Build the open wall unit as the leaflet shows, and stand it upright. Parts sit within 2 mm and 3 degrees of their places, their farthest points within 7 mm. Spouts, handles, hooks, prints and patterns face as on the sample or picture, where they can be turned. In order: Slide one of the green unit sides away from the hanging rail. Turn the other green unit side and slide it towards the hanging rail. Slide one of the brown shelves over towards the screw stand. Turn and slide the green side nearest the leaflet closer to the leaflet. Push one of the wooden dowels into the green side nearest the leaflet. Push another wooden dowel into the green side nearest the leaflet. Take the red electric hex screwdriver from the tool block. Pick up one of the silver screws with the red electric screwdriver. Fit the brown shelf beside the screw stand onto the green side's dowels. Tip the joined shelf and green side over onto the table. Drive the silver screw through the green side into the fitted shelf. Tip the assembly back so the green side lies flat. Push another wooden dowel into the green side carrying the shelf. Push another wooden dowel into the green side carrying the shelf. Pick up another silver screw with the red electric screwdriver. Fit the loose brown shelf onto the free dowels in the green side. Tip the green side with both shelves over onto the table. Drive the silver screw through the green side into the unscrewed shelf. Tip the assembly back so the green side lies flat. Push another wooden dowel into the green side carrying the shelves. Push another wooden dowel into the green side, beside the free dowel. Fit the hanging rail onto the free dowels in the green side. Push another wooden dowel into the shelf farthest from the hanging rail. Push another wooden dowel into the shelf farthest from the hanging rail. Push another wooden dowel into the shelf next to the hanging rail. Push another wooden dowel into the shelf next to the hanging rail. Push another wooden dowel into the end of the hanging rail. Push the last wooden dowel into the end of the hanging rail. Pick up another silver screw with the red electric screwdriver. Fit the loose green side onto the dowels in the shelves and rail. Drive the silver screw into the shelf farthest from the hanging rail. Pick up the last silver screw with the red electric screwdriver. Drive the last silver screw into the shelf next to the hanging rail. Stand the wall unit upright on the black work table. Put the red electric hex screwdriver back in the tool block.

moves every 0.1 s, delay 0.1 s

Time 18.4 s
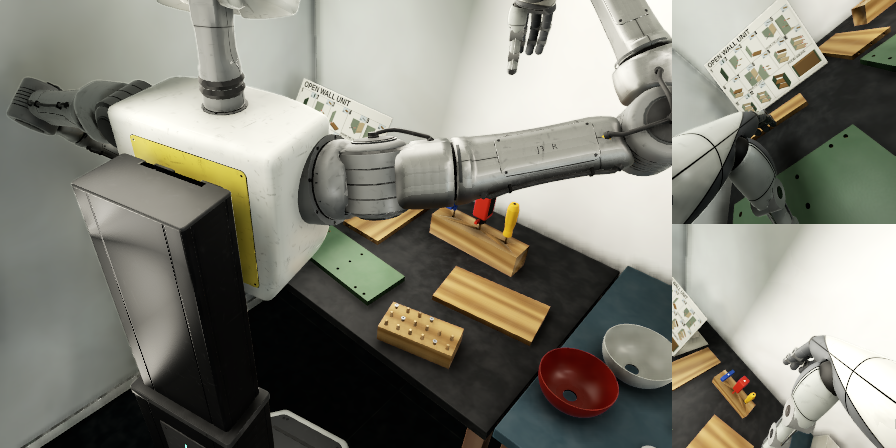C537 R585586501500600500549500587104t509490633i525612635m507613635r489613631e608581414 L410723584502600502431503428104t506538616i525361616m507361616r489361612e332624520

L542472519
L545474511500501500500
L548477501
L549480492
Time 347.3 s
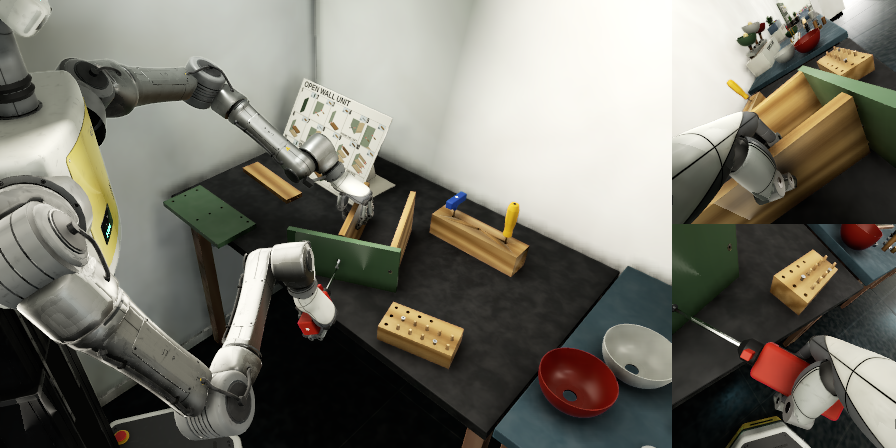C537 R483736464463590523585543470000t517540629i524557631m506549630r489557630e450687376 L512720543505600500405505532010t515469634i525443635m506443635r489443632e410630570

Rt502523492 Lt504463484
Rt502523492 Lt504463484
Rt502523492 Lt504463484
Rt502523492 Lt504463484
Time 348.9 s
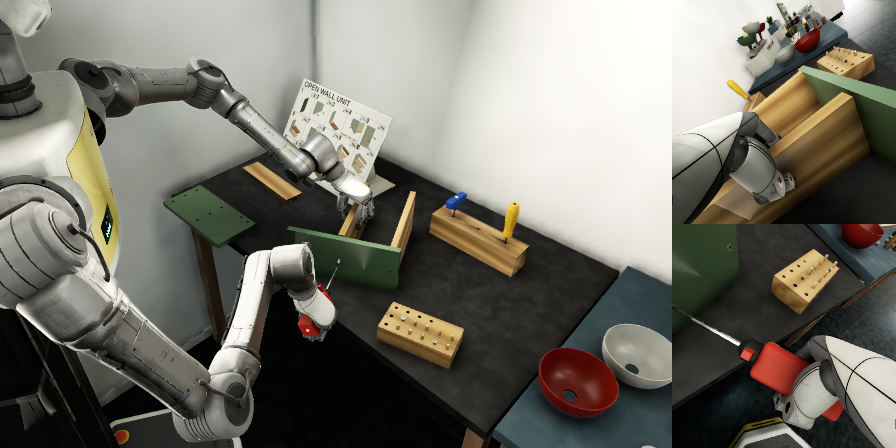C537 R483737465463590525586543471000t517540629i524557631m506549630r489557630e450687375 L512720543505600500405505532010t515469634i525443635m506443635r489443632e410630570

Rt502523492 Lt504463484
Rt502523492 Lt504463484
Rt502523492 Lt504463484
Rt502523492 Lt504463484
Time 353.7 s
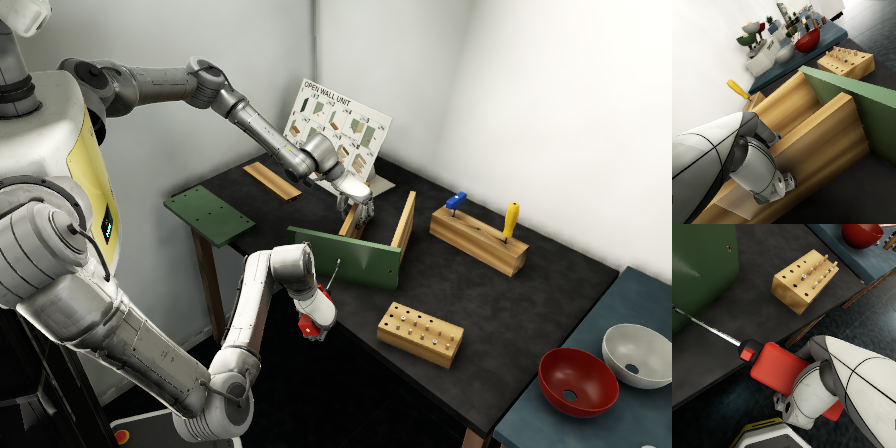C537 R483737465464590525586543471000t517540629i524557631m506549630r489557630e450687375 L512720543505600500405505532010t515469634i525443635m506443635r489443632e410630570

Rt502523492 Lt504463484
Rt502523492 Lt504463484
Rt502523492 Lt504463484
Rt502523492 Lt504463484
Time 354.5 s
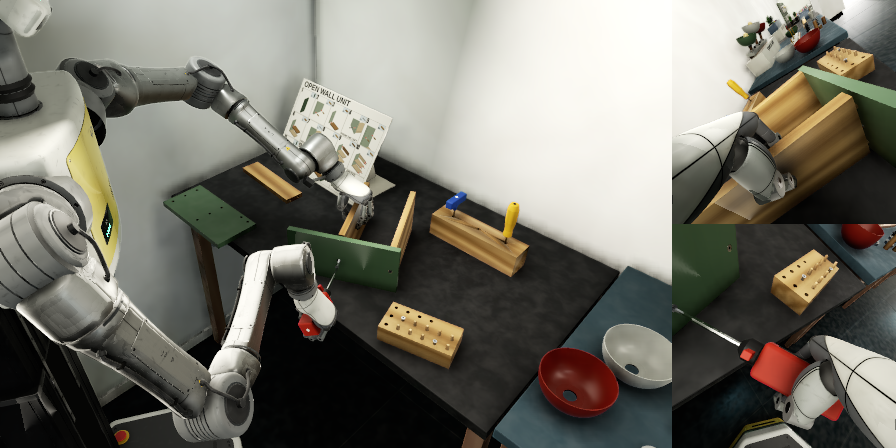C537 R483737465464590525586543471000t517540629i524557631m506549630r489557630e450687375 L512720543505600500405505532010t515469634i525443635m506443635r489443632e410630570

Rt502523492 Lt504463484
Rt502523492 Lt504463484
Rt502523492 Lt504463484
Rt502523492 Lt504463484
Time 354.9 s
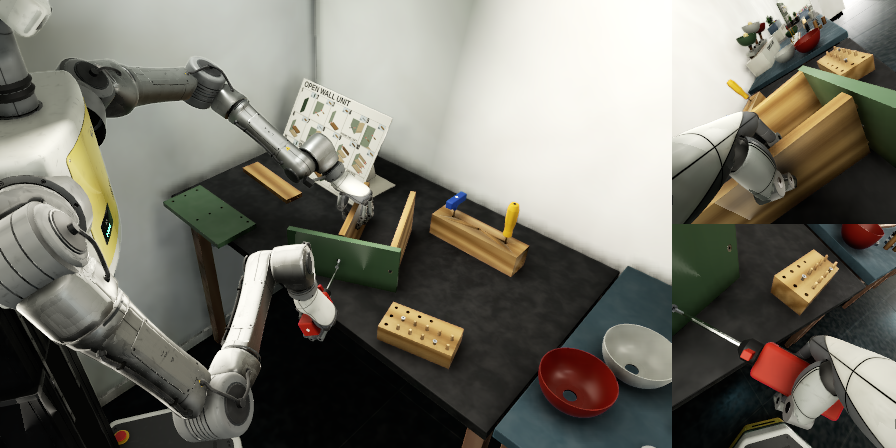C537 R483737465464590525586543471000t517540629i524557631m506549630r489557630e450687375 L512720543505600500405505532010t515469634i525443635m506443635r489443632e410630570

Rt502523492 Lt504463484
Rt502523492 Lt504463484
Rt502523492 Lt504463484
Rt502523492 Lt504463484
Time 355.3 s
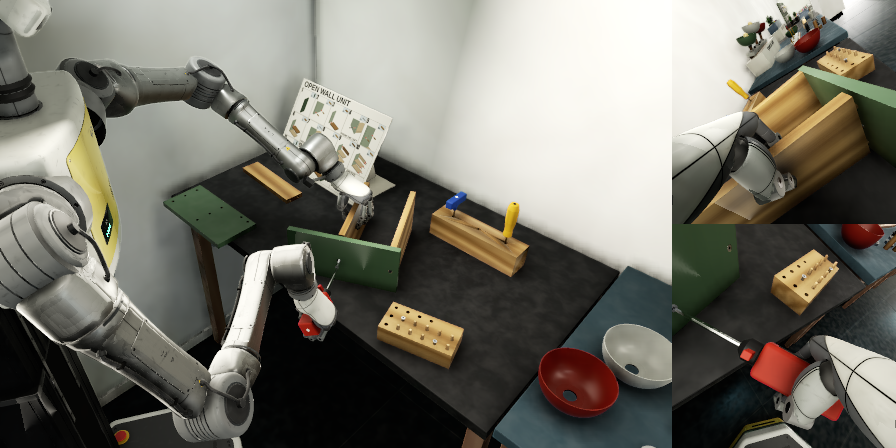C537 R483737465464590525586543471000t517540629i524557631m506549630r489557630e450687375 L512720543505600500405505532010t515469634i525443635m506443635r489443632e410630570

Rt502523492 Lt504463484
Rt502523492 Lt504463484
Rt502523492 Lt504463484
Rt502523492 Lt504463484
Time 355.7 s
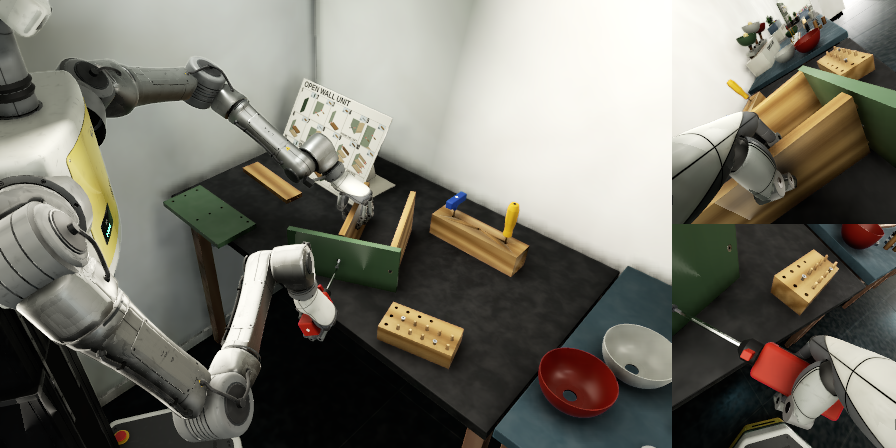C537 R483737465464590525586543471000t517540629i524557631m506549630r489557630e450687375 L512720543505600500405505532010t515469634i525443635m506443635r489443632e410630570

Rt502523492 Lt504463484
Rt502523492 Lt504463484
Rt502523492 Lt504463484
R501497506t502523492 Lt504463484
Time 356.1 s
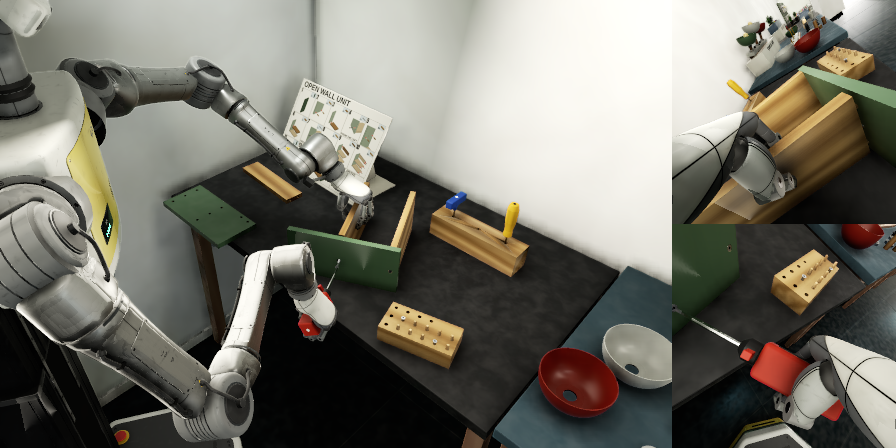C537 R483737465464590525586543471000t517540629i524557631m506549630r489557630e450687375 L512720543505600500405505532010t515469634i525443635m506443635r489443632e410630570

Rt502523492 Lt504463484
Rt502523492 Lt504463484
Rt502523492 Lt504463484
Rt502523492 Lt504463484
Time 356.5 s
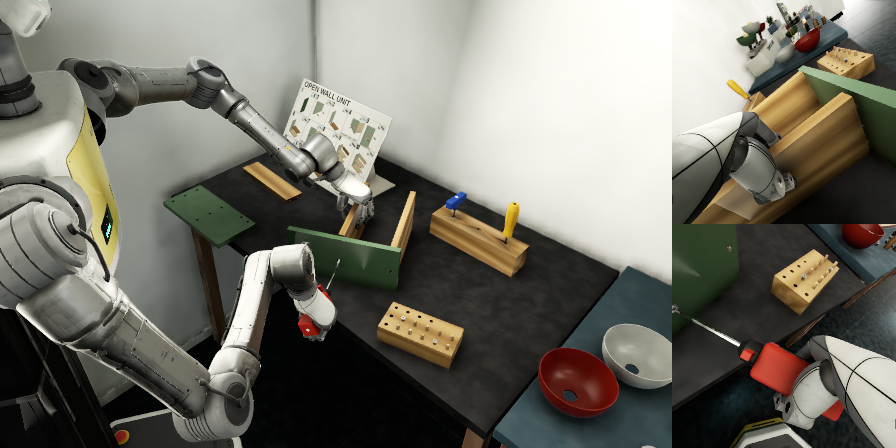C537 R483737465464590525586543471000t517540629i524557631m506549630r489557630e450687375 L512720543505600500405505532010t515469634i525443635m506443635r489443632e410630570

R502497505499498500500t502523492 Lt504463484
Rt502523492 Lt504463484
R501497506499499500500t502523492 Lt504463484
Rt502523492 Lt504463484
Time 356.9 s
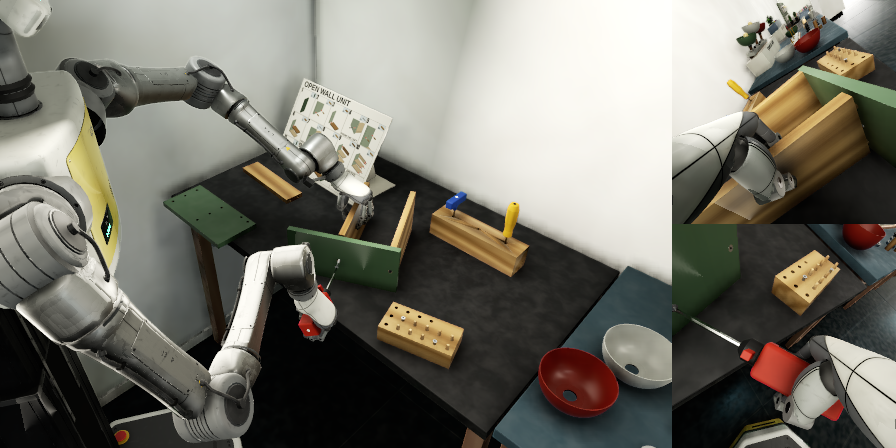C537 R483737465464590525586543472000t517540629i524557631m506549630r489557630e450687375 L512720543505600500405505532010t515469634i525443635m506443635r489443632e410630570

Rt502523492 Lt504463484
Rt502523492 Lt504463484
Rt502523492 Lt504463484
Rt502523492 Lt504463484
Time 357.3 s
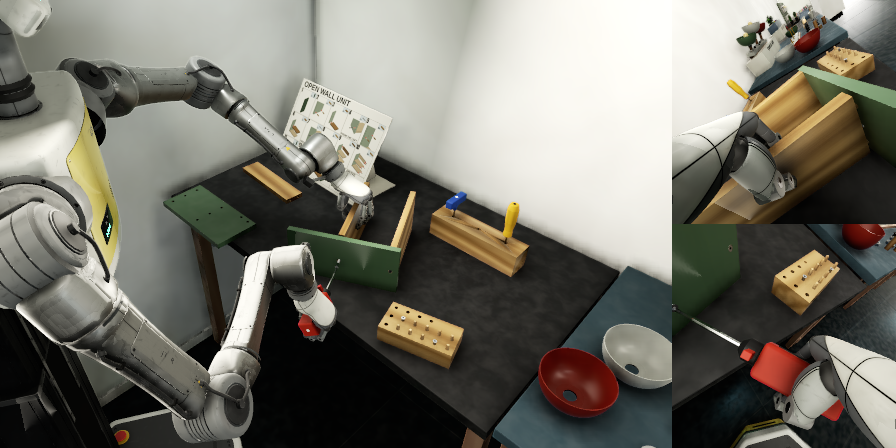C537 R483737465464590525586543472000t517540629i524557631m506549630r489557630e450687375 L512720543505600500405505532010t515469634i525443635m506443635r489443632e410630570

Rt502523492 Lt504463484
Rt502523492 Lt504463484
Rt502523492 Lt504463484
Rt502523492 Lt504463484
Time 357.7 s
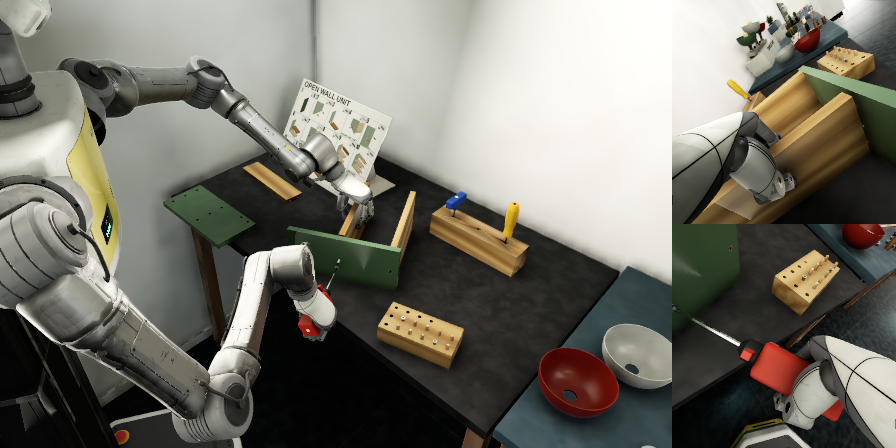C537 R483737465464590525586543472000t517540629i524557631m506549630r489557630e450687375 L512720543505600500405505532010t515469634i525443635m506443635r489443632e410630570

Rt502523492 Lt504463484
Rt502523492 Lt504463484
Rt502523492 Lt504463484
Rt502523492 Lt504463484
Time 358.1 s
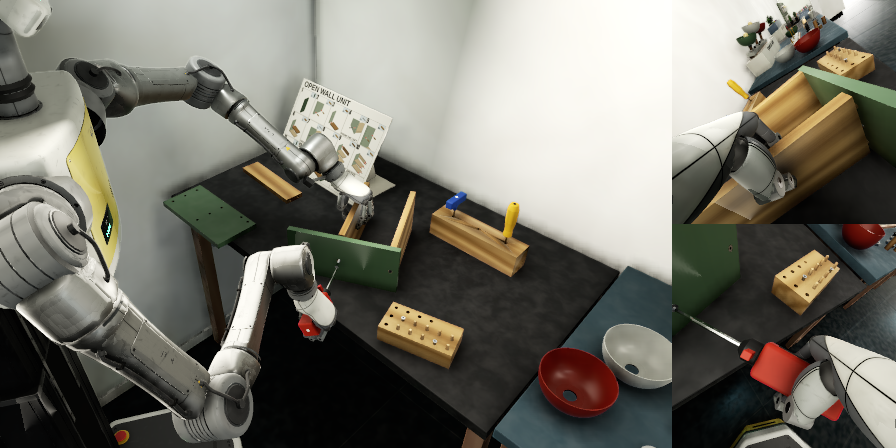C537 R483737465464590525586543472000t517540629i524557631m506549630r489557630e450687375 L512720543505600500405505532010t515469634i525443635m506443635r489443632e410630570

Rt502523492 Lt504463484
R502496506t502523492 Lt504463484
Rt502523492 Lt504463484
Rt502523492 Lt504463484
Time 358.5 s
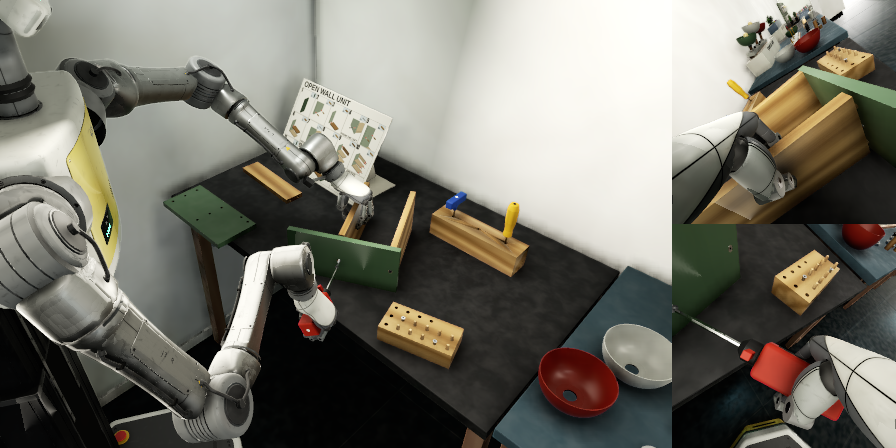C537 R483737465464590525586543472000t517540629i524557631m506549630r489557630e450687375 L512720543505600500405505532010t515469634i525443635m506443635r489443632e410630570

R501497506t502523492 Lt504463484
Rt502523492 Lt504463484
Rt502523492 Lt504463484
Rt502523492 Lt504463484
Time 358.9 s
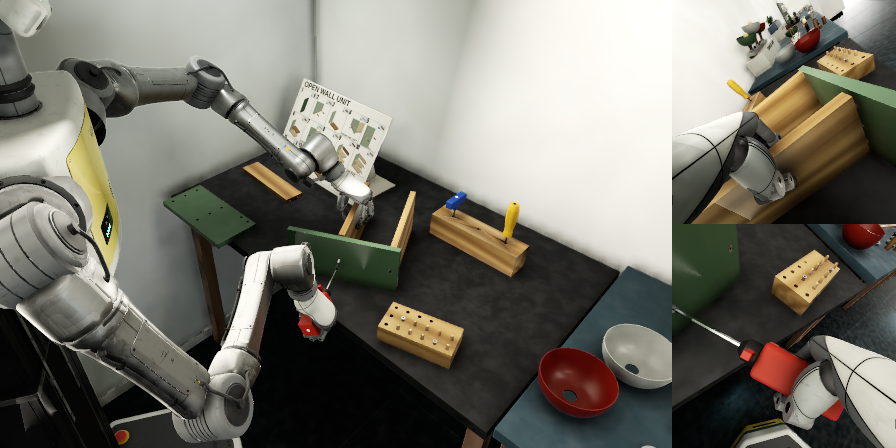C537 R483737465464590525586543472000t517540629i524557631m506549630r489557630e450687375 L512720543505600500405505532010t515469634i525443635m506443635r489443632e410630570

Rt502523492 Lt504463484
Rt502523492 Lt504463484
Rt502523492 Lt504463484
Rt502523492 Lt504463484
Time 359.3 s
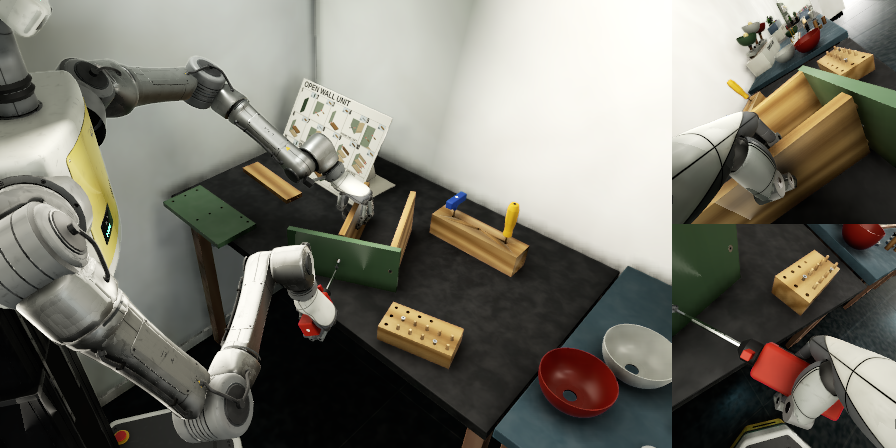C537 R483737465464590525586543472000t517540629i524557631m506549630r489557630e450687375 L512720543505600500405505532010t515469634i525443635m506443635r489443632e410630570

Rt502523492 Lt504463484
Rt502523492 Lt504463484
Rt502523492 Lt504463484
Rt502523492 Lt504463484
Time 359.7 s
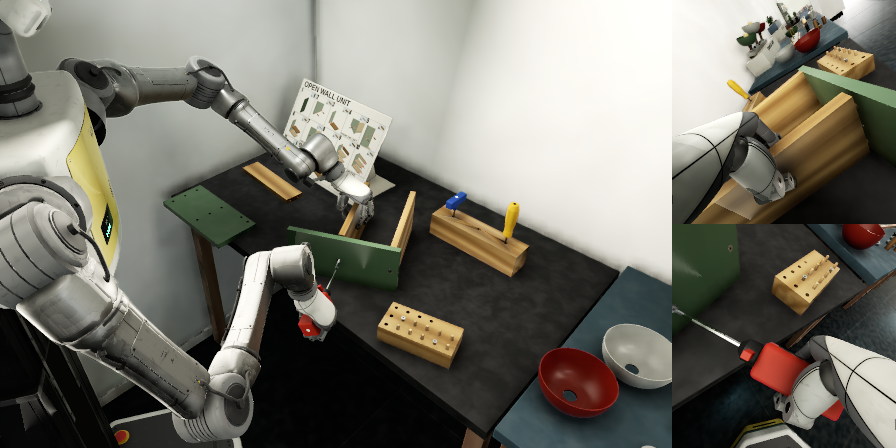C537 R483737465464590525586543472000t517540629i524557631m506549630r489557630e450687375 L512720543505600500405505532010t515469634i525443635m506443635r489443632e410630570

Rt502523492 Lt504463484
Rt502523492 Lt504463484
Rt502523492 Lt504463484
Rt502523492 Lt504463484
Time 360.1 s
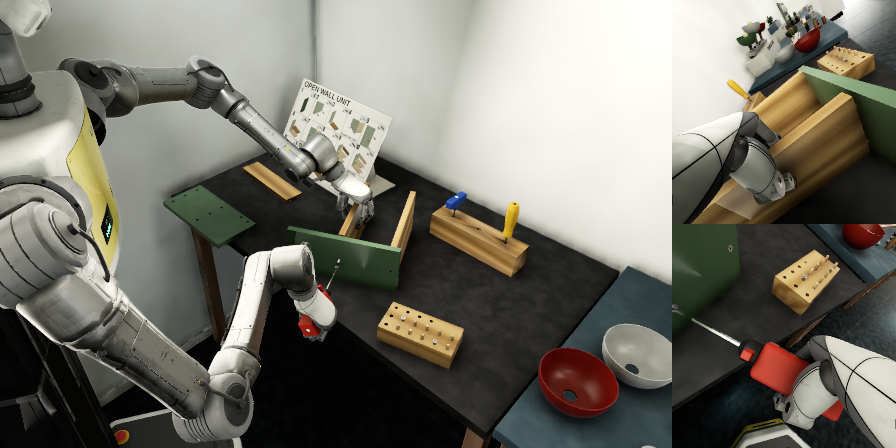C537 R483737465464590525586543472000t517540629i524557631m506549630r489557630e450687375 L512720543505600500405505532010t515469634i525443635m506443635r489443632e410630570

Rt502523492 Lt504463484
Rt502523492 Lt504463484
Rt502523492 Lt504463484
Rt502523492 Lt504463484
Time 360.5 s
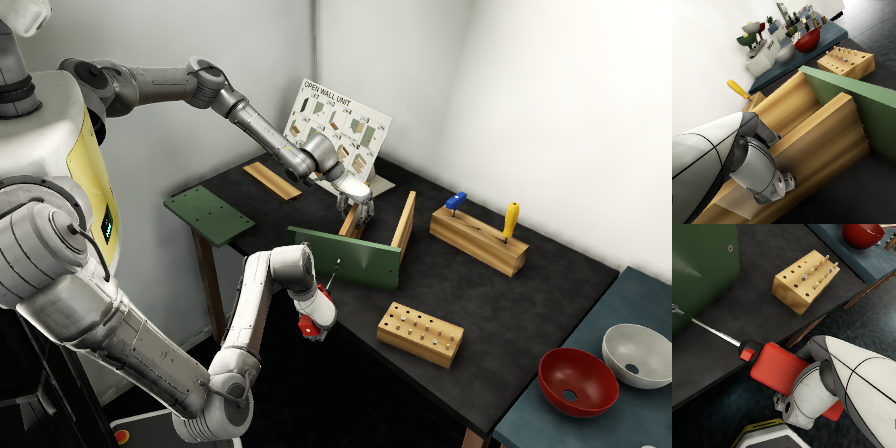C537 R483737465464590525586543472000t517540629i524557631m506549630r489557630e450687375 L512720543505600500405505532010t515469634i525443635m506443635r489443632e410630570

Rt502523492 Lt504463484
R502496506t502523492 Lt504463484
Rt502523492 Lt504463484
Rt502523492 Lt504463484
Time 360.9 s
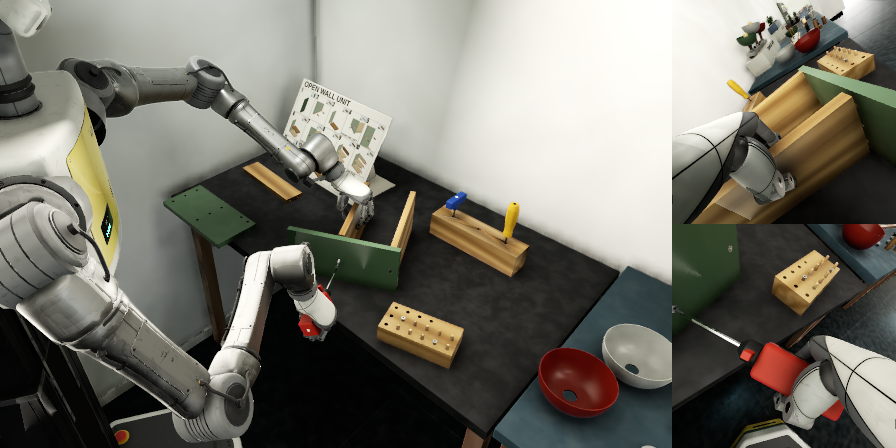C537 R483737465464590525586543472000t517540629i524557631m506549630r489557630e450687375 L512720543505600500405505532010t515469634i525443635m506443635r489443632e410630570

Rt502523492 Lt504463484
Rt502523492 Lt504463484
Rt502523492 Lt504463484
Rt502523492 Lt504463484
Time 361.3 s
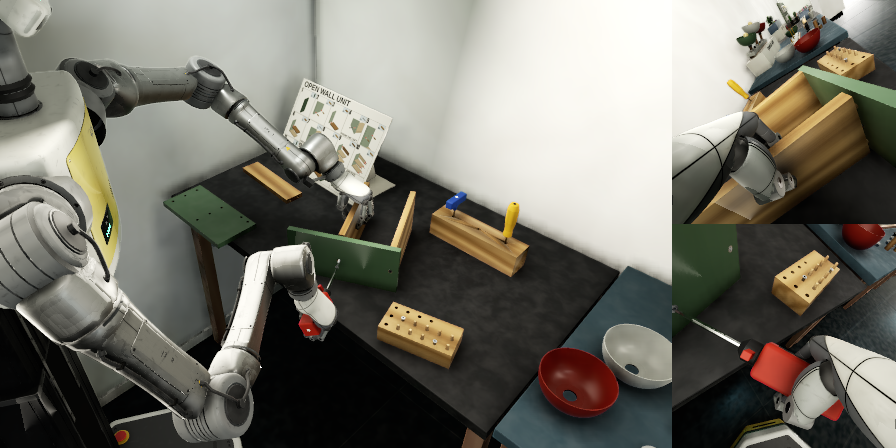C537 R483737465464590526586543472000t517540629i524557631m506549630r489557630e450687375 L512720543505600500405505532010t515469634i525443635m506443635r489443632e410630570

Rt502523492 Lt504463484
Rt502523492 Lt504463484
Rt502523492 Lt504463484
R501497506t502523492 Lt504463484
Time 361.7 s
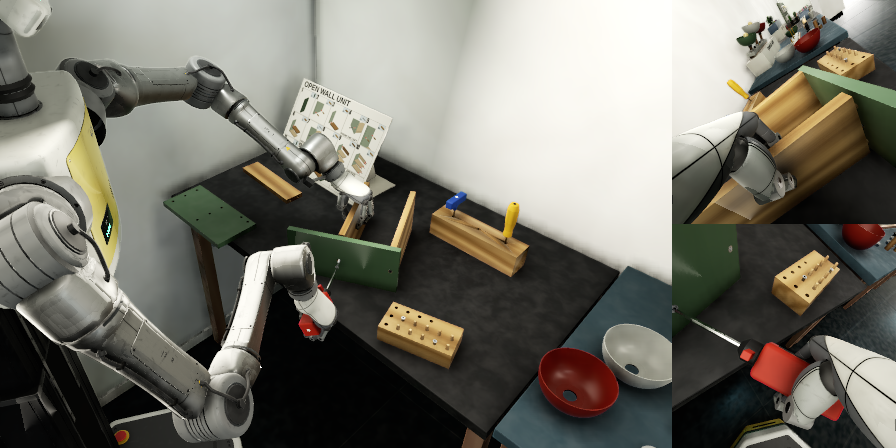C537 R483737465464590526586543472000t517540629i524557631m506549630r489557630e450687375 L512720543505600500405505532010t515469634i525443635m506443635r489443632e410630570

Rt502523492 Lt504463484
Rt502523492 Lt504463484
Rt502523492 Lt504463484
Rt502523492 Lt504463484
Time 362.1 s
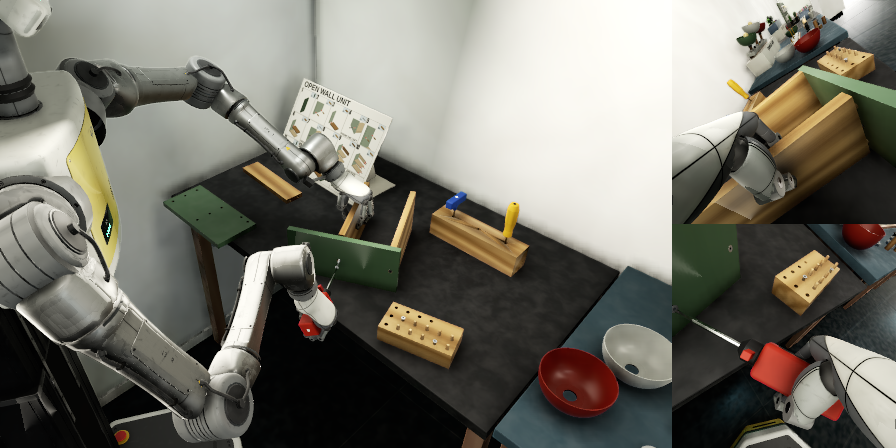C537 R483737465464590525586543472000t517540629i524557631m506549630r489557630e450687375 L512720543505600500405505532010t515469634i525443635m506443635r489443632e410630570

Rt502523492 Lt504463484
Rt502523492 Lt504463484
Rt502523492 Lt504463484
Rt502523492 Lt504463484
